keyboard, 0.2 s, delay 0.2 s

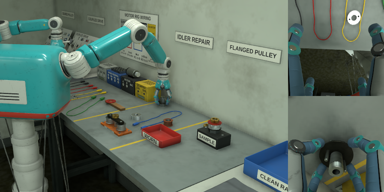R 107 626 1786, 1 100 -1, -64 1 77, 56, tips 0 -34 123, 35 0 123, 0 35 123, -34 0 123. L -486 438 1925, 0 100 0, 99 0 -13, 126, tips 0 73 123, 73 0 123, 0 -73 123, -73 0 123. Base. Camera 649, 0 32 95, 100 -1 0

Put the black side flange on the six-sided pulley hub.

R> a1 r28 s2 z19 thumb 0 -4 0 index 4 0 0 middle 0 3 0 ring -4 0 0
